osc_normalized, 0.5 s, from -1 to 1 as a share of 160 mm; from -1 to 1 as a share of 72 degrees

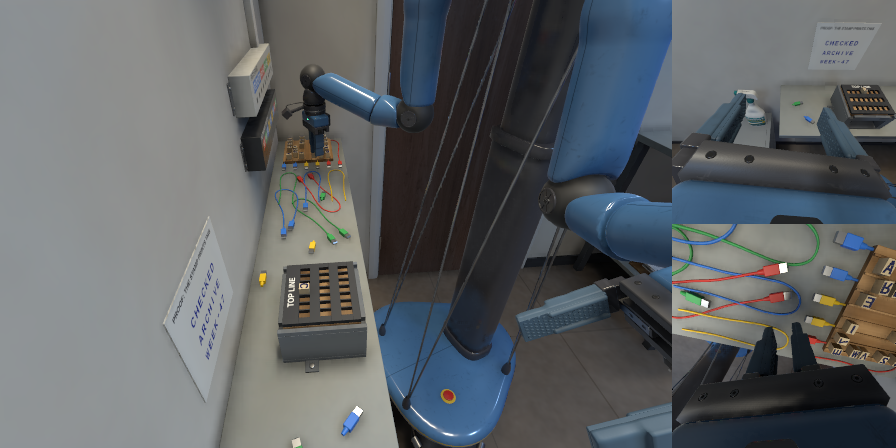R 255 -460 90, 2 1 -100, 6 -100 -1, 22. L 402 455 292, 84 -33 -42, -43 -89 -16, 94. Base. Camera 620 515 552, -32 -74 -59, -91 42 -3

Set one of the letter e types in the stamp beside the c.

[-0.417, -0.466, -0.097, 0.004, 0.009, -0.308, 0.53, 0.000, 0.000, 0.000, 0.000, 0.000, 0.000, -1.00, 0.000, 0.000, 0.000]
